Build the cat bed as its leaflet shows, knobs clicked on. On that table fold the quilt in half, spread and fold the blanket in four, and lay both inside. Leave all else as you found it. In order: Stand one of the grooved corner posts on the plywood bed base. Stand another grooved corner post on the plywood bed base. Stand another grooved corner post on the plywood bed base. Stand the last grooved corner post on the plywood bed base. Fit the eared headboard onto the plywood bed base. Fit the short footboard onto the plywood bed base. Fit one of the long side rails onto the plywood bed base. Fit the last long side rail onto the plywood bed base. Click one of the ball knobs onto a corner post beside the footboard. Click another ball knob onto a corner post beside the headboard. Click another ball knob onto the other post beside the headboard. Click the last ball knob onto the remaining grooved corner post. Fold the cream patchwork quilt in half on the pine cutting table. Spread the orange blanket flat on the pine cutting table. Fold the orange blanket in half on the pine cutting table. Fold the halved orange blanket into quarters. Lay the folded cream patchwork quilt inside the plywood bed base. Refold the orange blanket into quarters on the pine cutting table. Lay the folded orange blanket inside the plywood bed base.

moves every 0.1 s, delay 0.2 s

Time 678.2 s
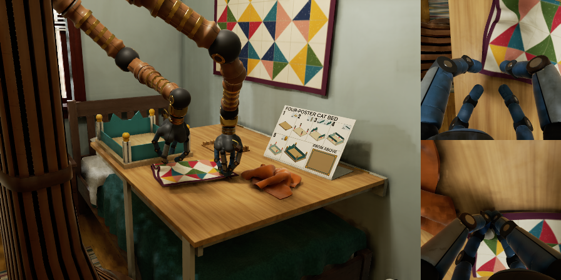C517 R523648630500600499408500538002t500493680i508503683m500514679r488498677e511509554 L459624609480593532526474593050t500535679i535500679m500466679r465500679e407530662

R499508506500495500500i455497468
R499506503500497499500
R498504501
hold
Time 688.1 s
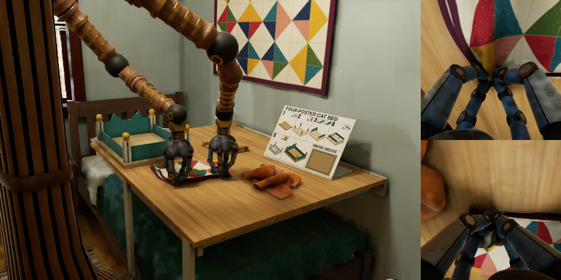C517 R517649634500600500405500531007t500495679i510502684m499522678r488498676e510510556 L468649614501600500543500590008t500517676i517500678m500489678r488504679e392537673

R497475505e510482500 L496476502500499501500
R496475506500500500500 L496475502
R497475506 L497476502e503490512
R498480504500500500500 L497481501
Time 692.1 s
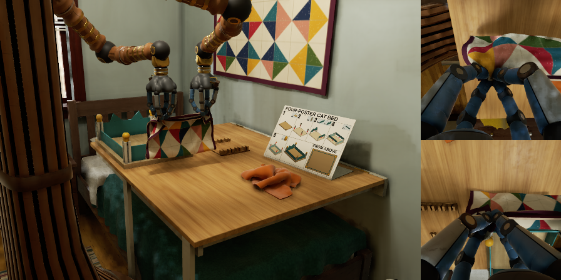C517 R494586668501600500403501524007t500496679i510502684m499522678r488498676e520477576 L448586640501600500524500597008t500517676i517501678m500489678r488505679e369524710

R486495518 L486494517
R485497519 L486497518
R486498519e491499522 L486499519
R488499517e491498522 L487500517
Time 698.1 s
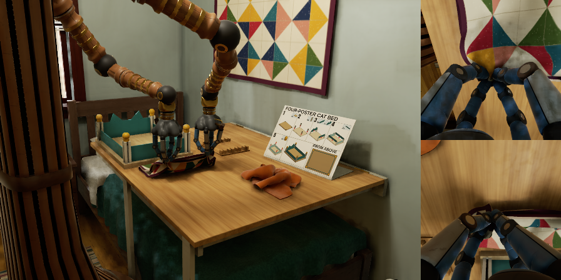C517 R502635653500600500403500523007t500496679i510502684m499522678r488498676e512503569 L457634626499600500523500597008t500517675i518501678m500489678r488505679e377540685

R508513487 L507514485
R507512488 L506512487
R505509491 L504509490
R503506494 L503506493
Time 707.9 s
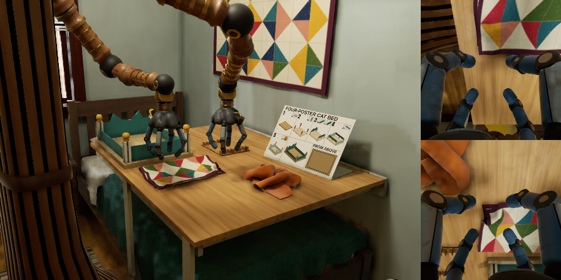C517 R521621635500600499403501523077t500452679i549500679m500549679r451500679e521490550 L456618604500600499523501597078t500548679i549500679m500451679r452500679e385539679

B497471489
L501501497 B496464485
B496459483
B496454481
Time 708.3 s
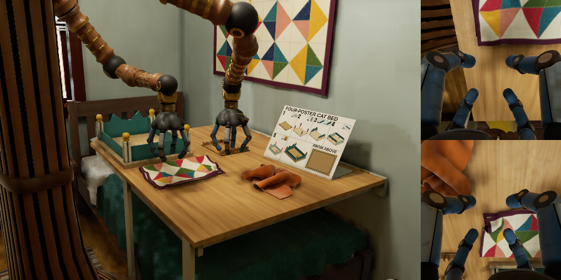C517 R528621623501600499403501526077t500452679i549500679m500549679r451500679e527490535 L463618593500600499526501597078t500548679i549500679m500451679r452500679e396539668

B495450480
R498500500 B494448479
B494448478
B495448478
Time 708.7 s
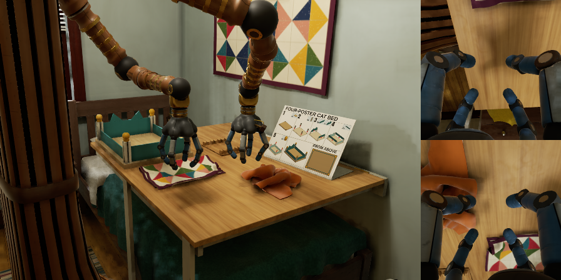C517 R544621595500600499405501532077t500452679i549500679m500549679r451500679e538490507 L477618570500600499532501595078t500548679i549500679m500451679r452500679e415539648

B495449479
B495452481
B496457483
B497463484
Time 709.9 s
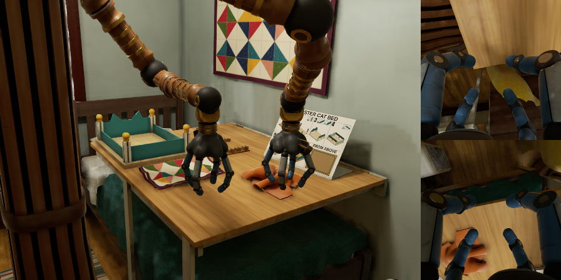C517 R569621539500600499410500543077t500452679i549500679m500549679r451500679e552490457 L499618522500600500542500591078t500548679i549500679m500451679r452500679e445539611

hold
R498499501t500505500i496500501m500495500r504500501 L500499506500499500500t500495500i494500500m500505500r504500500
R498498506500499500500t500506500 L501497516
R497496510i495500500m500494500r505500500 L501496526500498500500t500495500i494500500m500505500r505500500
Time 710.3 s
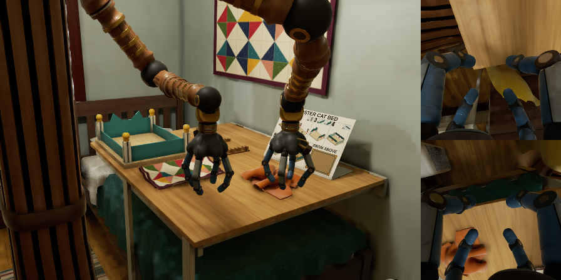C517 R569621539500600499410501543077t500452679i549500679m500548679r451500679e552490457 L500618522500600499542501591077t500548679i549500679m500451679r452500679e445539611

R497495512500499500500t500502499i497500499m500497499r503500499 L502494534500496500500t500498499i496500498m500503499
R497494514500498500500t500506498i492500497m500492497r508500497 L503492540500496500500t500494498i491500497m500508498r508500498
R497493514500498500500t500501500i498500500m500499500r502500500 L504492543500496500500t500499500i498500500m500501500r501500500
R497493514500498500500t500499501m500501501 L504492545500495500500t500501501i502500501
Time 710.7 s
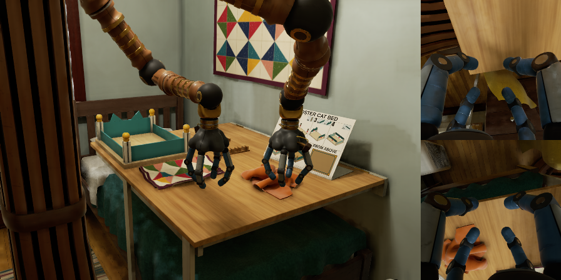C517 R568619544500600499409500541065t500458679i544500679m500542679r456500679e552489461 L501615535500600499538501592066t500542679i542500678m500457678r457500679e439538621

R498493514500498500500t500497501 L505491546501495500500r498500501
R497493515500498500500 L504491545501495501500
R497493515500498500500 L504492545501495501500
R497493515500498499500 L504492546500495500500
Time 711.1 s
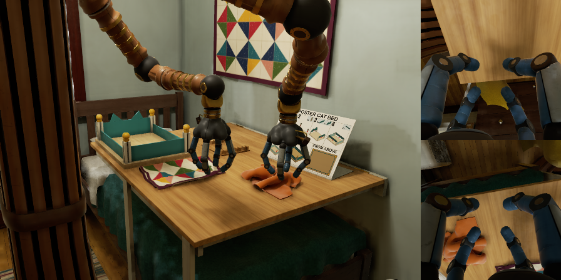C517 R568615550500600499408500538064t500458679i542500679m500542679r458500679e553488465 L504611555500600499532500595064t500542679i541500679m500458679r458500679e433535633

R497493515500498499500e502494515 L504491546500496500500
R497493515500498500500e502494515 L504491546501496500500
R497493515500498500500e501497514 L504491546501495500500
R497493515501498500500e501497513 L505492545500495500500
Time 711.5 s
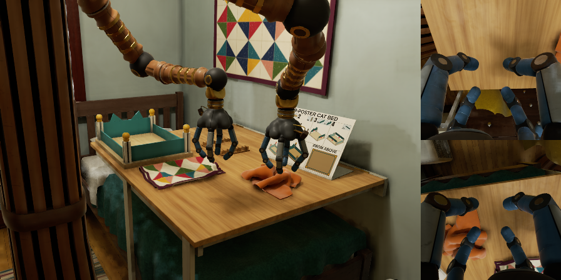C517 R568612557500600499406501535065t500458679i542500679m500542679r458500679e554486471 L507607575500600499525501597065t500542679i542500679m500458679r458500679e426531643

R498492515501498500500 L505491546500495500500
R498492515500498500500 L507492545501495500500
R497493514500498500500 L510493544501494500500
R497494514500498500500 L515495543500492500500
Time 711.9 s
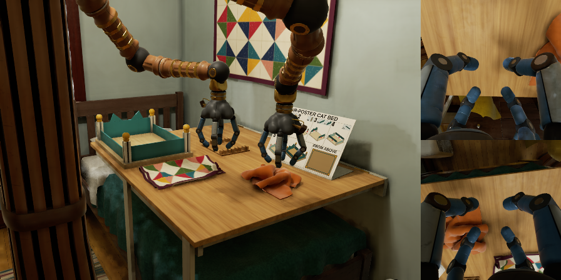C517 R567609564500600500405500532065t500458679i542500679m500542679r458500679e554485476 L511603595500600500517500599065t500542679i542500679m500458679r458500679e421527650

R497494514500498500500 L520497541500490500500e510487508
R498493514500498500500 L522498540501489500500
R498493514500498500500 L523498540501489500500
R497493514500498500500 L523498539500490500500
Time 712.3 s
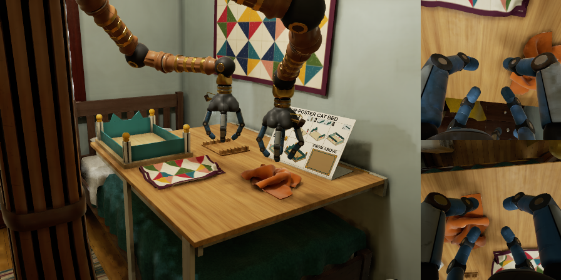C517 R567606570500600500404500529065t500458679i542500679m500542679r458500679e554484481 L519601614500600500504500600065t500542679i542500679m500458679r458500679e423522654

R497493514501498500500 L523497539501490499500
R497493515501498500500e499495515 L523498539501489499500
R497493514500498500500 L522498538501489499500
R498494512500498499500 L520498535501491499500
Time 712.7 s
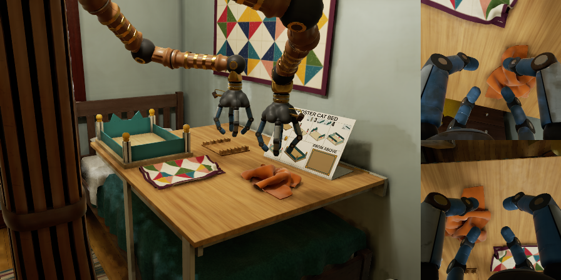C517 R566602577500600500404500526065t500458679i542500679m500542679r458500679e554483486 L530600632499600500488500599065t500542679i542500679m500458679r458500679e430518654

R497495511 L518499529501492499500
R498496508500499500500 L513499521501494499500
R499497504 L508498515501496499500
R499498502 L504499507
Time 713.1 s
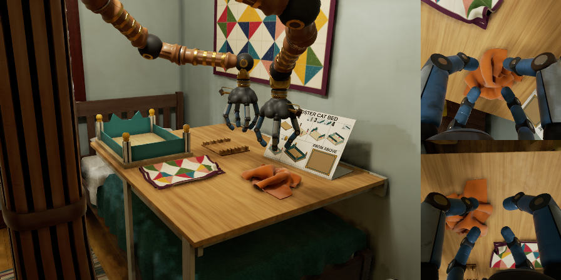C517 R566600583500600500403500524065t500458679i542500679m500542679r458500679e554482490 L540600647499600499474500597065t500542679i542500679m500458679r458500679e437514653

hold
hold
hold
R499501499
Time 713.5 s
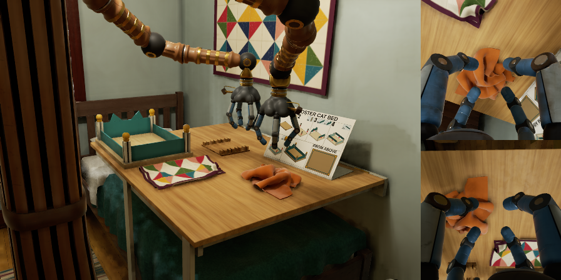C517 R566599584500600500403500524065t500458679i542500679m500542679r458500679e554482491 L542599649500600500472500596065t500542679i542500679m500458679r458500679e438513652

R499504499e500503503 L499504500e505499501
R499510499e500509503 L499510500e505505501
R499516499e500516503 L498516499e505513500
R499522499e499521503 L498522499e505518498
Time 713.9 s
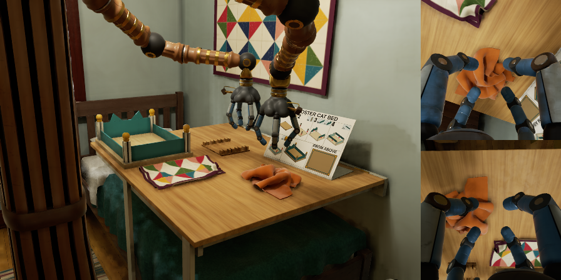C517 R566601584500600500403500524065t500458679i542500679m500542679r458500679e554484491 L542600650500600500472500596065t500542679i542500679m500458679r458500679e438515653

R499526499e498524504 L499527500e505520497
R499525500e498524504 L499525499e506519497
R499522500e499522503 L499521498e505518498
R499520499e500520502 L499519499e505518499
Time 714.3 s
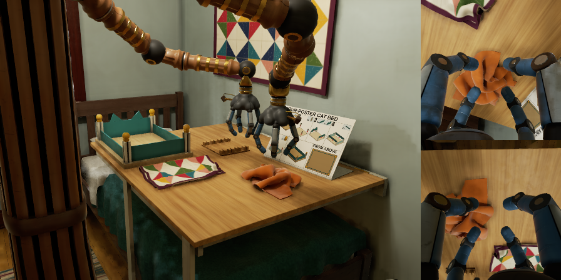C517 R566611584500600500403500524065t500458679i542500679m500542679r458500679e553494491 L542611650500600500472500596065t500542679i542500679m500458679r458500679e438524652

R499521498e500521502 L498521499e505519499
R499521499e499521502 L499521500e505519499
R499521500e499521503 L499521500e505519498
R499519500e500520503 L499520499e505517499
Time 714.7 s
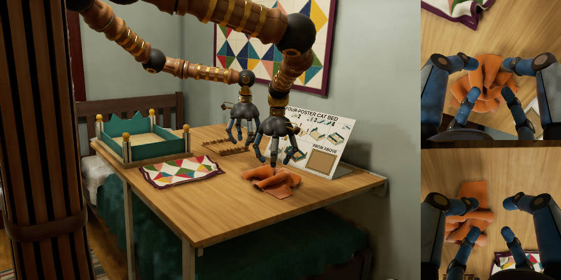C517 R566619584500600500403500524065t500458679i542500679m500542679r458500679e554501491 L541619649500600500472500596065t500542679i542500679m500458679r458500679e438531652

R499520499e500520502 L499520499e505517499
R499520499e500520502 L499520499e505518499
R499519499e500520502 L499519499e504518499
R499514499e501517501 L499514499e504516501
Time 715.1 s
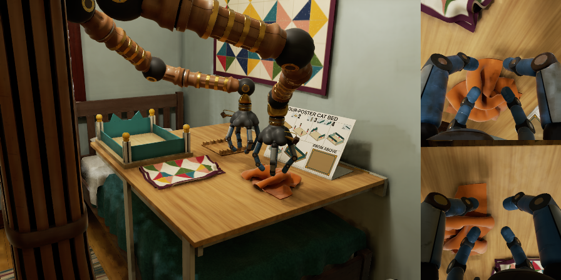C517 R566628584500600500403500524065t500458679i542500679m500542679r458500679e554510491 L542628650500600500472500596065t500542679i542500679m500458679r458500679e438540653

R499508499 L499507500e504509500
Le504501499
hold
hold
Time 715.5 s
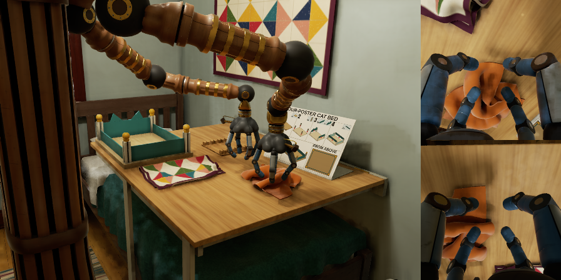C517 R565634584500600500403500524065t500458679i542500679m500542679r458500679e554517491 L542634650500600500472500596065t500542679i542500679m500458679r458500679e438548653

hold
L499501499
R500504500 L499504499500499500500t500496500i496500500m500504500r504500500
R499509500 L498510499t500494498i492500498m500508498r508500498
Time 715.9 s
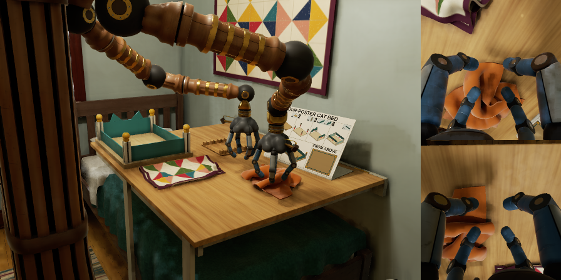C517 R565634584500600500403500524065t500458679i542500679m500542679r458500679e554517491 L541634650500600500472500596065t500542679i542500679m500458679r458500679e438548653

R498516499500499500500 L497516499500499500500t500498500i499500500m500501500r501500500
R498522499 L497523498500498500500t500497499i497500499m500503499r503500499
R498526500 L497527499t500492497i489500496m500511496r511500496
R498527500e492515510 L498527499t500499500i499500500m500501500r502500500
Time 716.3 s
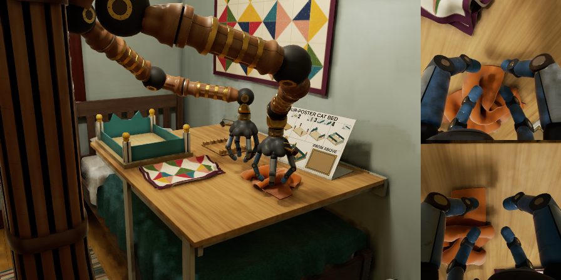C517 R565641584499600500403500523065t500458679i542500679m500542679r458500679e552521493 L541641649500600500469500595057t500538678i538500678m500462678r462500678e438550651

R498525499e493512509 L499524499t500496499i493500498m500506498r507500498
R499519499e495508508 L499518499t500505502i506500503m500494503r494500503
R499511499e496506503 L499511499
R499504499e498503502
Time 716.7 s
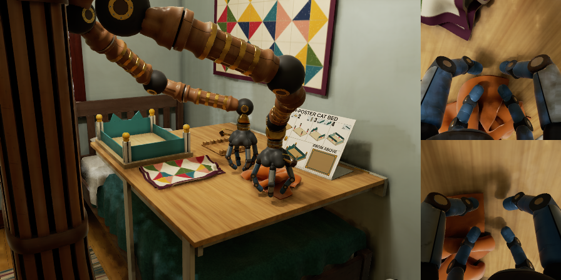C517 R565651584499600500403499523065t500458679i542500679m500542679r458500679e550527496 L541651649499600500469500595047t500534677i532500677m500467677r468500677e440553647

hold
hold
Lr499500500
R500501500 L499501500
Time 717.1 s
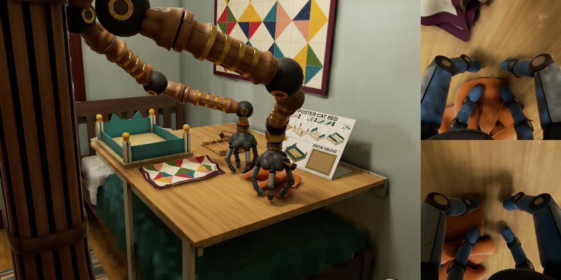C517 R565652584500600500403500523065t500458679i542500679m500542679r458500679e549528496 L541652649500600500469500595056t500538678i537500679m500463679r463500679e440554646

R499503500 L499503500
R499504500 L499504499
R499504499 L499504499
R499503499 L499503499
R499504499 L498503499
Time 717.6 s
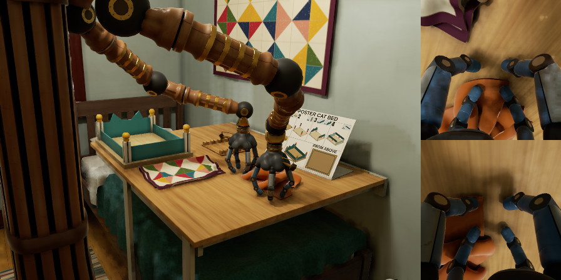C517 R565653584500600500403500523065t500458679i542500679m500542679r458500679e549529496 L541653649500600500469500595056t500538679i537500679m500463679r462500679e440554646

L498503499
hold
R499503499500500500500 L499503500
Lm500499500
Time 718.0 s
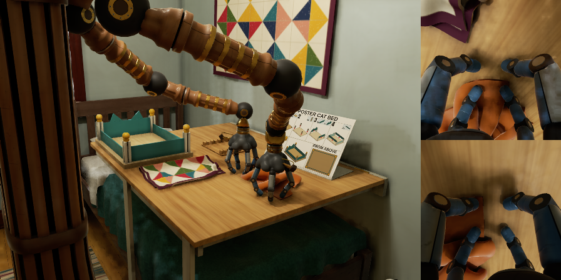C517 R565654584500600500403500523064t500458679i542500679m500542679r458500679e549529496 L541654649500600500469500595055t500538679i537500679m500463679r462500679e440554646

hold
Rt500505500i495500500m500495500r504500500 Lt500496500i495500500m500504500r504500500
L499502499
Rt500505500i495500500m500495500r504500500 Lt500496500i495500500
Rt500505500i495500500m500495500r504500500 Lt500496500i495500500m500504500r504500500
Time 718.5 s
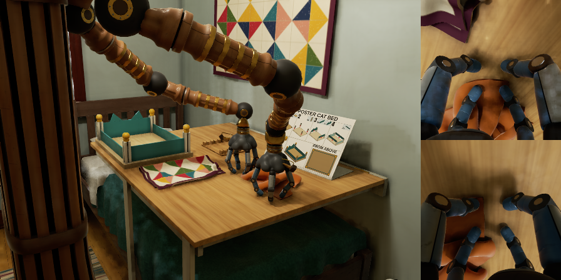C517 R565654584500600500403500523058t500462679i539500679m500539679r460500678e549529496 L541654649500600500469500595050t500535679i534500679m500465678r465500678e440554646

Ri495500500m500495500r504500500 Lt500496500i495500500m500504500
Rt500504500i495500500m500495500r504500500 Lt500496501i495500500r504500501
Rt500504500i495500500m500495500r504500500 Lt500496501i495500500m500504501r504500501
Rt500504501i495500500m500495500r504500501 Lt500495500i495500500m500504501r504500501
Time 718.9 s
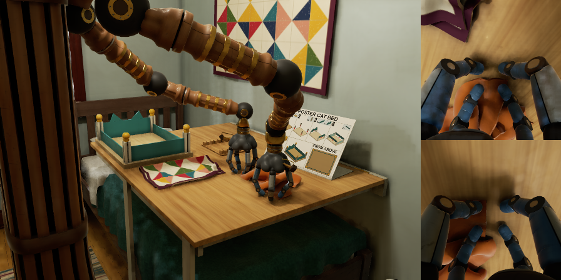C517 R565654584500600500403500523048t500466679i534500679m500534679r463500678e549529496 L541654649500600500469500595043t500531679i529500679m500469678r468500678e440554646

Rt500504501i495500500m500494500r504500501 Lt500494499i495500500m500504500r505500500
Rt500505500i494500500m500494500r504500500 Lt500494500i494500500m500505500r505500500
R498503499t500506500i494500500m500494500r505500500 Lt500495500i494500500m500505500r506500500
Rt500506500i494500500m500494500r505500500 Lt500495500i494500500m500505500r505500500
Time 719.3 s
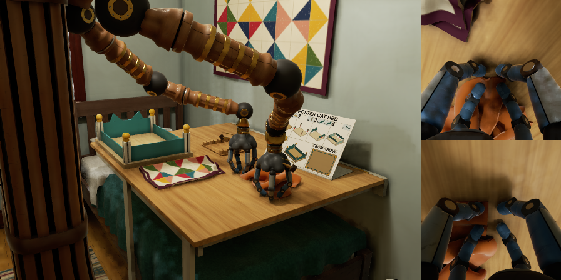C517 R565654584501600500403500523035t500472679i528500679m500527679r468500679e549529496 L541654649500600500469500595030t500524679i523500679m500474679r474500679e440554646

Rt500505500i494500500m500494500r505500500 Lt500494500i494500500m500505500r505500500
Rt500506500i494500500m500494500r505500500 Lt500495500i494500499m500505500r505500500
Rt500505500i494500499m500494499r505500500 Lt500495500i494500499m500505500r505500500
Rt500505500i494500499m500494499r505500500 Lt500494500i494500500m500505500r505500500
